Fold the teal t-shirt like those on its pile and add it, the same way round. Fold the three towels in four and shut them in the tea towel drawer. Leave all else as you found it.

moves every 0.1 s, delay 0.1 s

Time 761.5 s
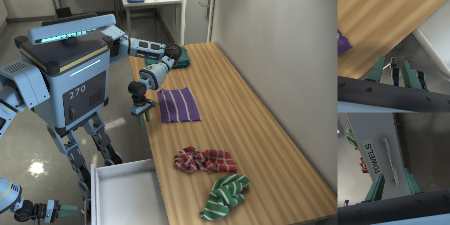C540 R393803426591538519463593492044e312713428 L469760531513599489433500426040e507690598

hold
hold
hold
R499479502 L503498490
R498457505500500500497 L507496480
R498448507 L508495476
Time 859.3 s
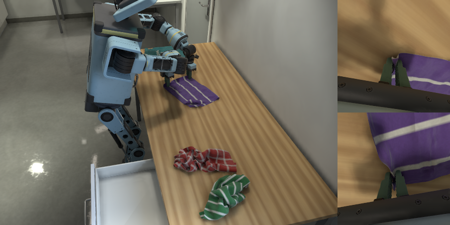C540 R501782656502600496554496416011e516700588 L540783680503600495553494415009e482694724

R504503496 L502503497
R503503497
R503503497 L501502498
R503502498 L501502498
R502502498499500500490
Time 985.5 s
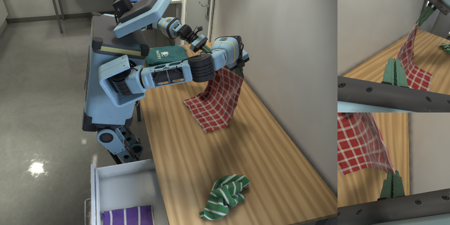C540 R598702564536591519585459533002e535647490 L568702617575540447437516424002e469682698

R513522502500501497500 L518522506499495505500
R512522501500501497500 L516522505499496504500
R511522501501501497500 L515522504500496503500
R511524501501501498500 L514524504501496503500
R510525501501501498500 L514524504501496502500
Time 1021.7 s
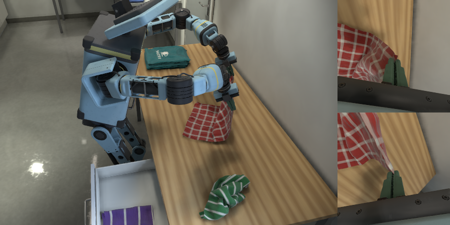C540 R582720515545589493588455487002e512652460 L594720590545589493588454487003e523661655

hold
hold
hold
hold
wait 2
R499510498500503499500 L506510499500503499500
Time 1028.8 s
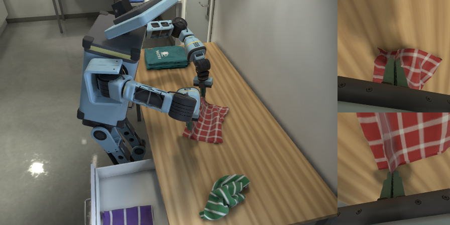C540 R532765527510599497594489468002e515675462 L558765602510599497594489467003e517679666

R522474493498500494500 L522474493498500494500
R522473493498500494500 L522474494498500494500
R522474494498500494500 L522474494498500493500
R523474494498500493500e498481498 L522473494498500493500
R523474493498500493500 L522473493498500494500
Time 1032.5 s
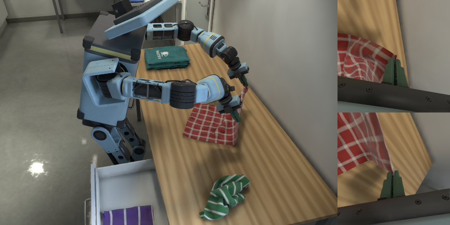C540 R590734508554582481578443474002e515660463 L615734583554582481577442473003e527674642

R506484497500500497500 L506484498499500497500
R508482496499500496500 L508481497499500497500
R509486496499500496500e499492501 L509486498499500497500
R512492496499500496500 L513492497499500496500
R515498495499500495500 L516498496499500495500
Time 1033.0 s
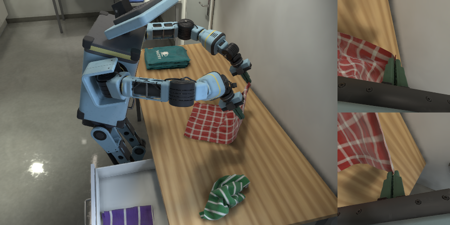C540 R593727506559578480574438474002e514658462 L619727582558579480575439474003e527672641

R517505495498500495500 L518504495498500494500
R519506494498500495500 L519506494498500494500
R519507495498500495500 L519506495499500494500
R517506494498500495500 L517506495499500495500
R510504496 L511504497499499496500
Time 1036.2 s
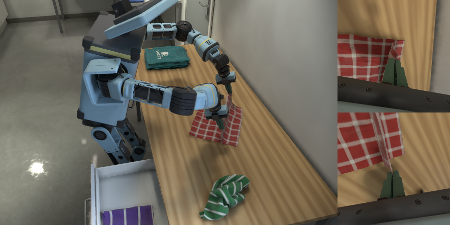C540 R571754516535593489589464472002e515668463 L594754592534593489589464472003e524678651

R479516507502501506500 L481515506502500506500
R478516506502501506500 L481515506502501506500
R478515506502501506500 L480516506502501506500
R478514506501501506500 L480515506501501506500
R478515507501501506500 L481515506501501506500
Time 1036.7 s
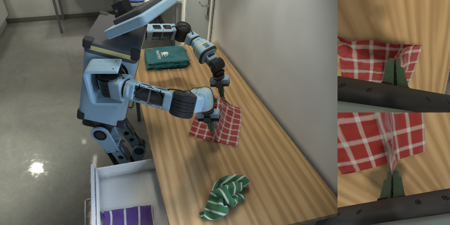C540 R559762520524597492592474470002e516672463 L584762596524597492592475470003e523681654

R478515507502501506500 L481514507502501506500
R480513506502501505500 L482513506502501505500
R487508503e501502502 L489508503501500503500
R496503501500500501500 L496503501
R500500500
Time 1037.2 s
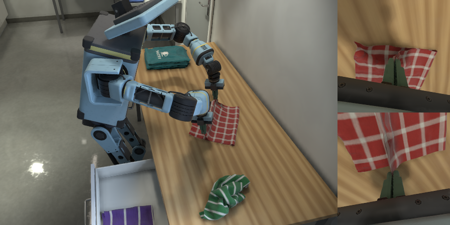C540 R550768523517598494593482468002e516676464 L576768598516599494593483468003e521683656

hold
hold
hold
R494503502500501502500 L496503502501501502500
R489507505501501503500 L492507504501501503500
R486508506502501504500 L490509505501501504500
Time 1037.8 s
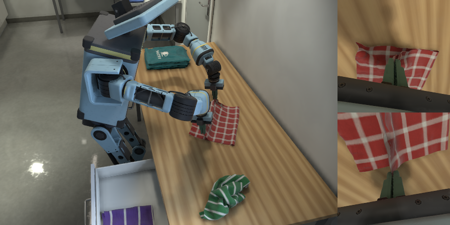C540 R549769524515599494593484468002e516676464 L575769599514599495593485467003e521683656

R486508506502501504500 L490508505501502504500
R486508506501502504500 L491507505502502504500
R487508506501502504500 L490508505502501504500
R487507506501501504500 L490508505501501504500
R486508506501501504500 L490508505501502504500e500500500
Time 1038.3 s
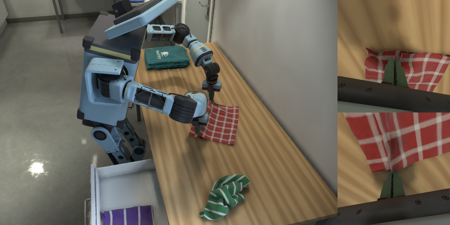C540 R542773527508600497593492465002e516680465 L570773602508600497593492465003e521685657

R487508506501501504500 L491508505501502504500
R487508506502501504500 L492507505501501503500
R487508506502502504500 L490509505502501504500
R488507505501502503500 L491507504502501503500
R493504503 L495504503501501502500
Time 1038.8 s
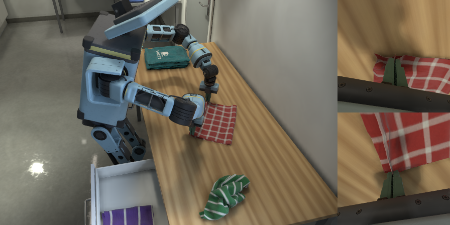C540 R535777531501600500593499462002e516684466 L565778604501600500593499462003e520686658

R497502501
L500500500
hold
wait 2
R501502502 L500503500
R501504503 L500505500
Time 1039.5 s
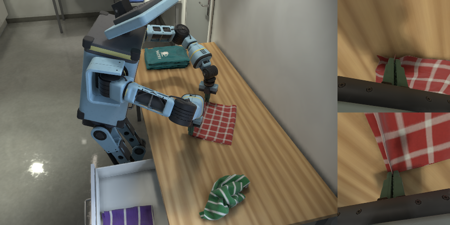C540 R533778531500600500592500462002e516685467 L564778605500600500592500462003e520687658

R501506504 L500507500
R502505504 L500506500
L500504500
hold
hold
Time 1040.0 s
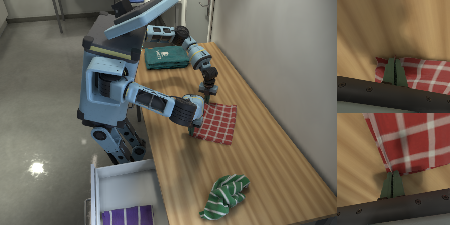C540 R534781533500600500592500462002e516687469 L564781605500600500592500462003e520688657

L500500499
hold
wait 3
R500501500
L500501500
R500501500
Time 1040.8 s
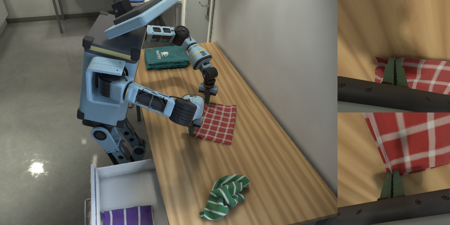C540 R534781533500600500592500462002e516687469 L564781605500600500592500462003e520688657

R500501500 L500502500
R500502500
L500501500
R500501500 L500501500
R500501500
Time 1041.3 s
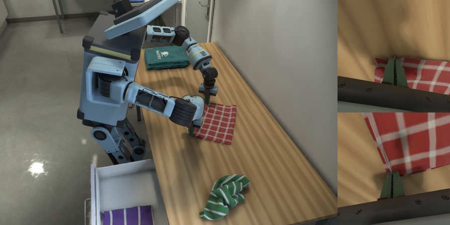C540 R534781533500600500592500462002e516687469 L564782605500600500592500462003e520689656

R497502499 L497502499
R493502498 L494502498
R489501496 L489502496
R485501494 L485501495
R482501493 L482501494
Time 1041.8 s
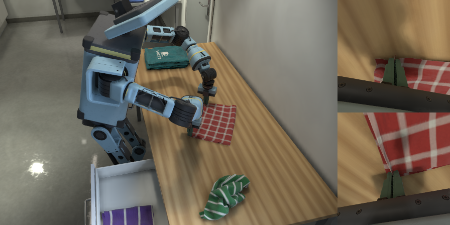C540 R532782532500600500592500462002e516688468 L561783604500600500592500462003e520689657

R480501492 L481501493
R479501491500500501500 L480501493
R479501492 L479501493
R480501493 L480501493
R481501493 L482501493
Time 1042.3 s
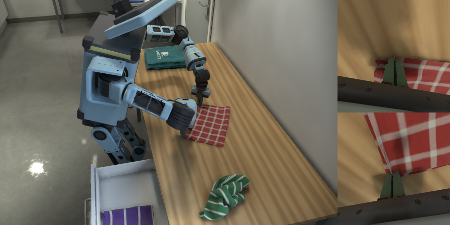C540 R521782529500600500593500462002e513688462 L551783600500600500592500462003e519689660

R484501494 L485501494
R488501495 L488501496
R492501497 L492501498
L496501499
hold
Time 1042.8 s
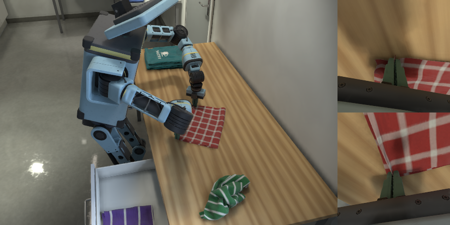C540 R514782526500600500593500462002e511689459 L544783598500600500592500462003e518689661

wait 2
R500499499 L500499500
R500497500500500500518 L500497500500500500517
R497496501 L497496501
R493495502500500500531 L494495502500500500530
R491495503 L491495503
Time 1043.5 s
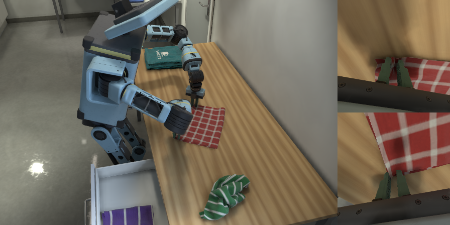C540 R513781526500600500593500462020e511689459 L543782598500600500592500462020e518689661

R492493503500500500508 L491493503500500500508
R493484502 L493484502
R497474501500501500500 L494474500
R505470497500505500500e499479492 L492469492500504501500
R512473492500509500500e497479489 L489471485501509501500
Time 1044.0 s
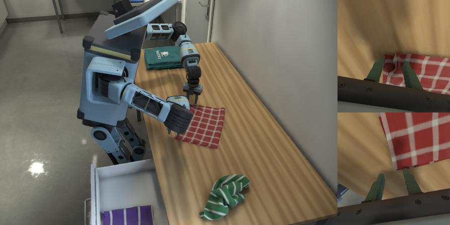C540 R510773527500600500592500462042e512685458 L539774599500600500592500462042e517685665

R519481490500513500500 L490479479501513500500
R523489490500515501500 L490488476500516501500
R527494491500517500500 L492493474500517501500
R528497492500517500500 L493497474500517500500
R527499491500517500500 L493499473500517500500e512498476
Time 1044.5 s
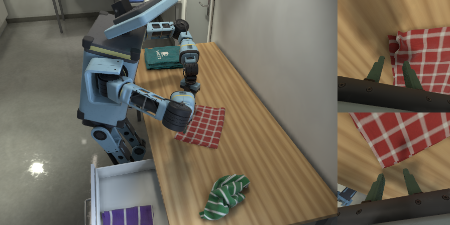C540 R520764523500600500580500441042e509679452 L533764588499600500580501441042e521680659

R528499491500517500500 L493499473500517500500
R528499491500517500500e500498500 L494499473500517500500
R528499491500517500500e501497501 L494499473500518500500
R527499492500517500500e501499502 L493499473500518500500
R527500492500518500500 L492500473500517500500
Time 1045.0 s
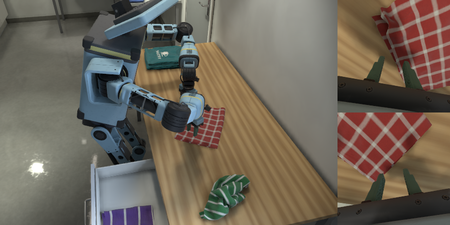C540 R535763517500600500558500418042e509678451 L529763574500600500557501418042e526680646

R524500494500517499500 L493500472500517500500
R520504495500517500500 L493503471500517500500
R516504497500517500500 L493504470500517500500
R513505498500517500500 L492505469501517500500
R511506499501517499500 L492506469501517500500
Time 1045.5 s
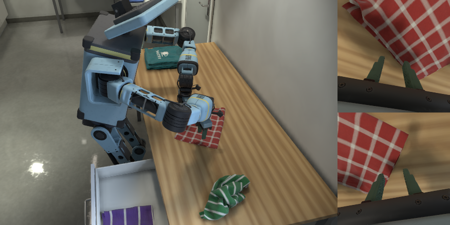C540 R546764514499600501528501404042e510680453 L525764559500600501528501404042e528681631

R511506500501517499500 L492506470500517500500
R511505500501517500500e503502506 L493506470500517500500
R511505500501517500500 L493506469501517500500
R511506500501518500500 L492506469501518500500
R511507499500518500500 L492506469500518500500
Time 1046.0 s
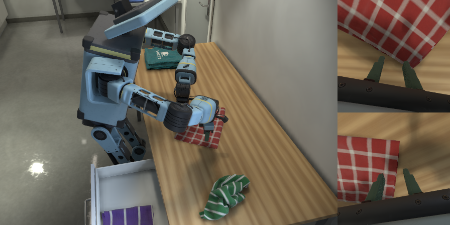C540 R553767514500600502496502400042e511682455 L520767542500600502496502400042e527684613

R511506500500517500500 L493505469500517500500
R510505500501516500500 L493505472501516500500
R506503500501510500500 L495504483501510500500
L498502494
hold
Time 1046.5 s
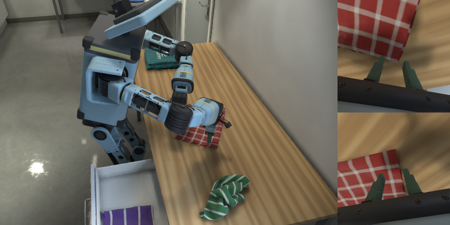C540 R558770513500600503468503405042e511685458 L515770528501600504468504405042e523687598

hold
hold
R501510498500500499500 L500510498499500500500
R501520498 L501521496
R501525498e501511507 L501526496
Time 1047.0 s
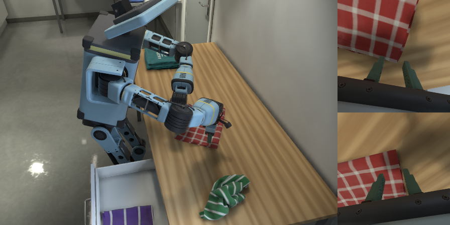C540 R558771513501600503468503405042e511686458 L515771527501600503468503405042e523688598

R502522499 L501523496
R501514499 L500514499
L499505499
L500500500
L500500500
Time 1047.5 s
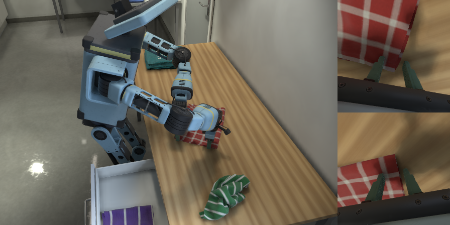C540 R558780512501600503468503405042e511690460 L515781526501600503468503405042e520694595

hold
R500502500 L500501500
R500503500 L500502500
R500504501 L500503500
R501503501 L500503500
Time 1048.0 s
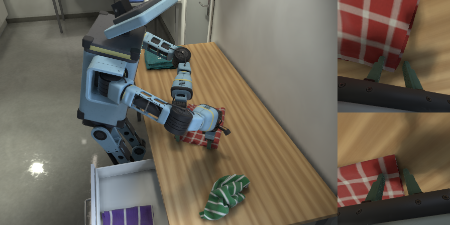C540 R558781512501600503468503405042e511691460 L515781526501600503468503405042e520694595

R500503501 L500504500
R500503500 L500504500
R500504500 L500503500
R500505500 L500503501
R500504500 L500504501
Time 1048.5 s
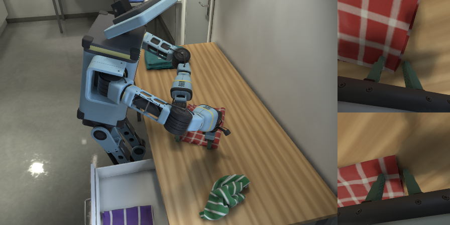C540 R558782513502600503468503405042e511691461 L515783526501600503468503405042e520695595

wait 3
L500503501
R500503500499500501496 L501503501501500500496
R500503501 L501502502
R500503502499500500493 L501502503500500500493
R500503502 L502502504
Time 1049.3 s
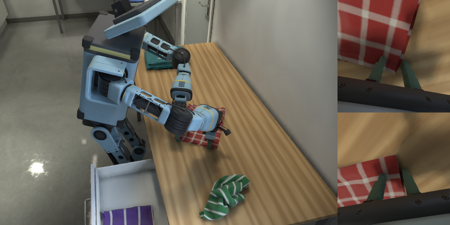C540 R559782513501600503468503405033e512692461 L516783527501600504468504406032e520695594

R500503502500500500490 L501503504500499500490
R501503503500500500490 L502503504
R501503502500500500496 L502503505500500500496
R501504503 L502503505
R501504503500500500492 L501503505501500500490
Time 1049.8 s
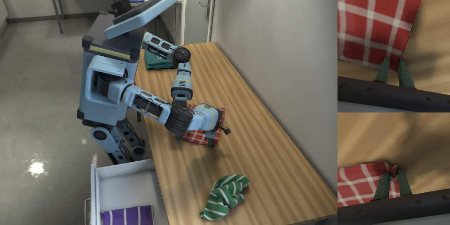C540 R559782515502600503468504405020e512692462 L516783528501600504468504405021e520695596

R500504503 L501503505501500500490
R500504502500500501497 L502504505501500500495
L502503505
R501504503500500500495 L502504506500500501494
R501504504 L502504506500500501494
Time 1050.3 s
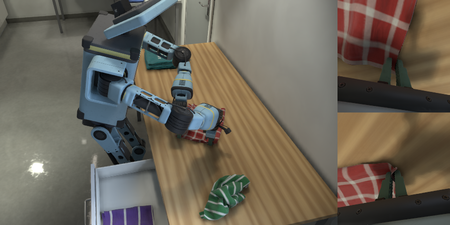C540 R560782516501600504468504405004e512692463 L517782529502600504468505405010e521694597

R501504503 L502505507501500500495
R501504502 L501504505
hold
hold
hold
L500505502501499501510
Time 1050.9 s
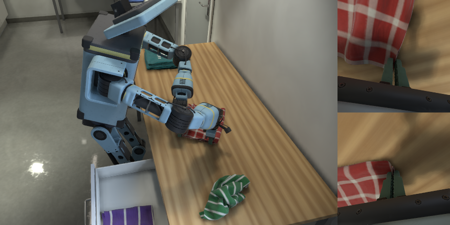C540 R560782517501600504468504405004e513692465 L517781530502600504467505406006e521693598

L499503500501499501534
L498500497
L498491494500500500522
L499486496
L500486498
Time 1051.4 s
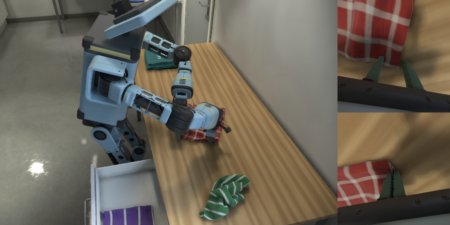C540 R560782518501600504468504405004e513692464 L516780529501600505468505405044e521693597

L501491500
hold
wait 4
L500501499
hold
L500501500
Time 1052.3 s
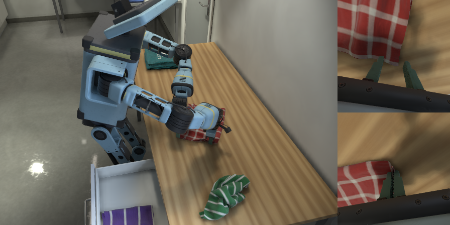C540 R560782518501600504468504405004e513692465 L516776529501600505468505405044e522691597

hold
hold
L501505500499500500500
L502510500498500500497
L502512501
L502510501498501500500
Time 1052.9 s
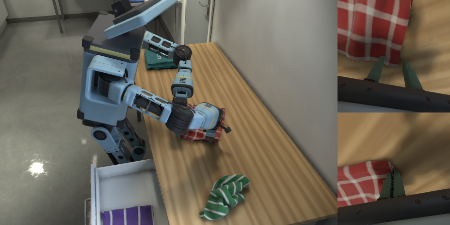C540 R560782518501600504468504405004e513692465 L516779529501600504468504405041e522692597

L502506500
hold
hold
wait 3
L500501500
L500502500
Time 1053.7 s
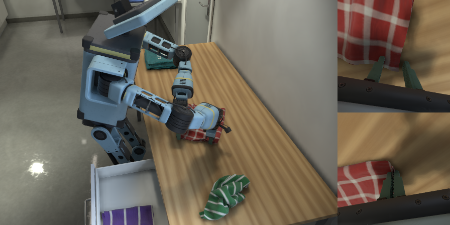C540 R560782518501600504468504405004e513692465 L517781529501600502467502406041e521694598

L500504500
L500504500
L500504500
L501503500
L501504500
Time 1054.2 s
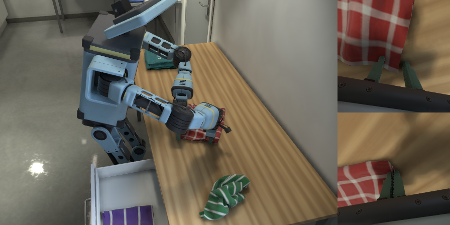C540 R560782518501600504468504405004e513692465 L517783529501600502467502406041e521694598

hold
hold
hold
L500504500500499501500
L500503500
L501503501499499501496
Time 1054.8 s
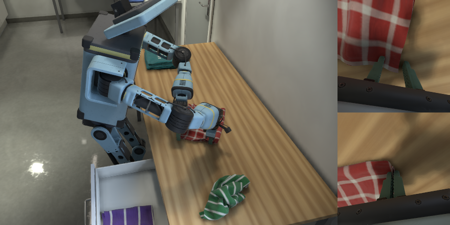C540 R560782518501600504468504405004e513692465 L517783529501600503468503405041e521695597

L501503502
L501503503500500500492
L501503503
L501503503499500500490
L502503504499500501490
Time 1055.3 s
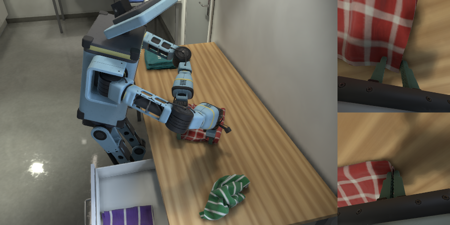C540 R560782518501600504468504405004e513692465 L517783530501600503468503405026e521695598

L501503504500500501495
L501503504
L501503504500500500493
L502503505
L501504505500500500497
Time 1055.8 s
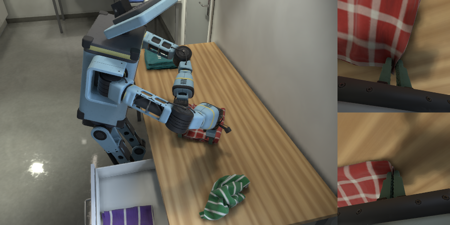C540 R560782518501600504468504405004e513692465 L518783531500600502468503405012e522694600

L501504505
L502503505500500500495
L502503506500500500495
L501504505
hold
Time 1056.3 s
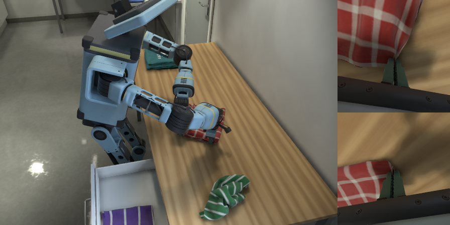C540 R560782518501600504468504405004e513692465 L518783533501600502468502405004e522694602

hold
L501504503501500501490
hold
L500504502
hold
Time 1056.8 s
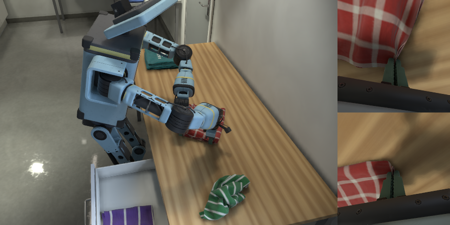C540 R560782518501600504468504405004e513692465 L518783533501600502468502405003e523694602

hold
R500496501497501500500 L499495501499500500500
R501488504495501500500 L498486502498500500500
R503483510497500498500 L501481507
R504483516499500497500 L503482513
R505485518500500496500 L504484518
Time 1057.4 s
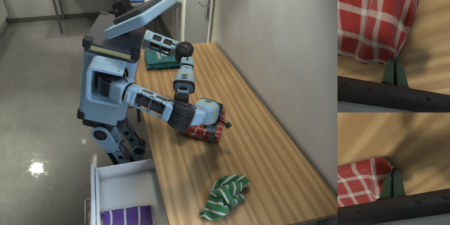C540 R561777520503600500468501405004e514690466 L519777535501600500468501405003e524691605

R506485519500500495500 L506484520500500501500
R506484520501500495500 L506484520
R506484520501500496500 L505484520
R506484520500500496500e506490512 L505484520
R506484520500500495500e506489513 L506484520
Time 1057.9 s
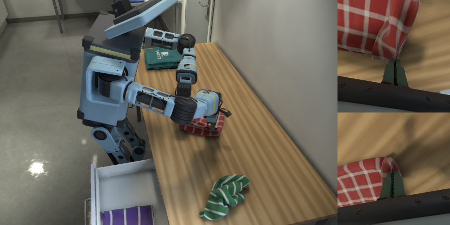C540 R564768531511599500468504405004e517686471 L522768546500600500468501405003e528684616

R506485521500500495500 L506485521
R507487522501500495500 L506486522
R507490523501501495500 L506489523
R507491523500500495500 L507491523
R508494524500500495500 L507494524
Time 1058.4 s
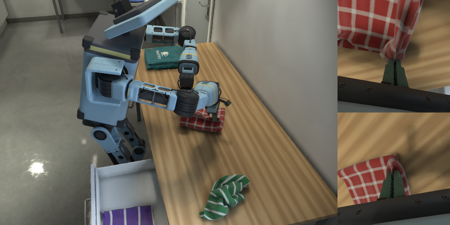C540 R568760542520598500468507406004e520682478 L526760557500600500468501405003e529677628

R508498524501500494500 L507498524
R507503524501500494500e503501521 L507504524
R507507523500500494500 L507508523
R506510524500499494500 L507510523500499501500
R505511522500499494500 L507509521
